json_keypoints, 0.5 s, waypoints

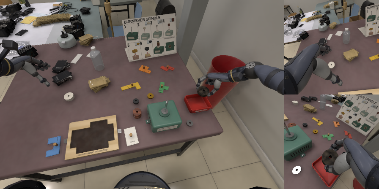R 574 -318 153, -23 29 -93, 78 63 0, 49, tips 15 16 124, 24 80 125, 6 79 125, -10 42 56, -22 41 51. L 520 420 308, 18 -38 -91, -90 -43 0, 96, tips 15 12 123, 21 -106 124, 4 -106 125, -13 -107 122, -28 -104 102. Base. Head 2 53. Camera 124 2 711, 60 2 -80, 3 -100 0
{"right": {"points": [601.8, -353.1, 264.4, 547.3, -340.0, 152.9, 600.7, -296.9, 152.9], "thumb": [14.6, 15.9, 124.1], "index": [24.1, 79.7, 125.3], "middle": [6.5, 79.4, 124.8], "ring": [-10.1, 42.5, 56.1], "little": [-22.0, 41.5, 50.8]}, "left": {"points": [498.6, 465.9, 416.9, 467.9, 394.8, 308.4, 572.6, 444.9, 308.1], "thumb": [15.1, 12.0, 123.1], "index": [21.1, -105.7, 124.2], "middle": [4.0, -106.2, 125.3], "ring": [-12.5, -106.9, 121.5], "little": [-28.1, -104.4, 102.2]}, "base": [0.0, 0.0, 0.000], "head": [0.027, 0.931]}

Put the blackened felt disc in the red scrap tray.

{"right": {"points": [600.4, -353.7, 203.3, 558.0, -345.5, 88.0, 600.5, -311.2, 87.8], "thumb": [16.6, 32.9, 121.1], "index": [22.7, 70.2, 124.3], "middle": [6.2, 70.6, 122.9], "ring": [-10.2, 42.7, 55.9], "little": [-21.7, 41.5, 50.7]}, "left": {"points": [498.2, 467.3, 416.1, 467.6, 396.2, 307.6, 572.2, 446.2, 307.3]}, "base": [0.3, 0.0, 0.000], "head": [0.026, 0.929]}
